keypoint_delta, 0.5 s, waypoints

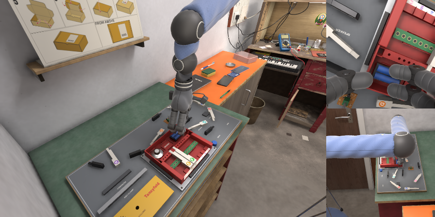R 53 457 474, -2 100 -6, -40 -6 -92, 21, tips 0 -23 159, 15 21 161, -15 21 160. Camera 524, -3 60 80, 100 4 0

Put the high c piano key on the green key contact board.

R512512685482499519531503505t500500500i500500500m500500500
